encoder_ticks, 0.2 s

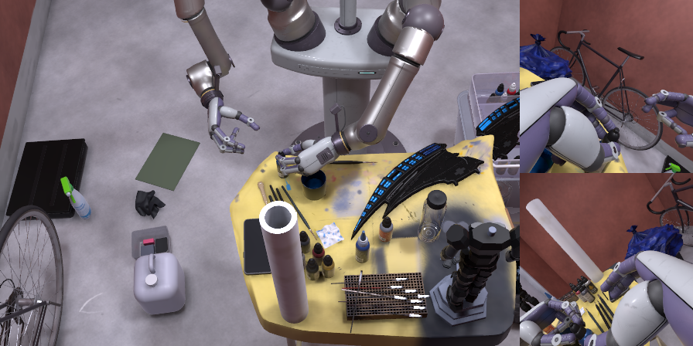R joints 23 35 138 -55 -65 68, 522 -214 124, 30 92 -26, 95 -30 5, 65, tips 17 11 137, 26 92 138, 6 92 138, -11 31 88. L joints -11 55 82 81 39 -64, 554 -107 96, -28 -80 -53, -92 38 -9, 13, tips 17 -36 137, 24 -65 137, 5 -66 138, -11 -28 70. Camera 1478 159 1423, -53 -20 -82, -19 98 -11
2308,2442,3614,1423,1312,2816,65,17,11,137,26,92,138,6,92,138,-11,31,88,1927,2679,2984,2968,2487,1324,13,17,-36,137,24,-65,137,5,-66,138,-11,-28,70

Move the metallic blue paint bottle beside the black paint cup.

2308,2442,3614,1423,1312,2816,65,17,11,137,26,92,138,5,92,138,-11,31,88,1927,2680,2984,2967,2486,1324,0,16,-46,134,24,-61,136,5,-60,135,-11,-28,70
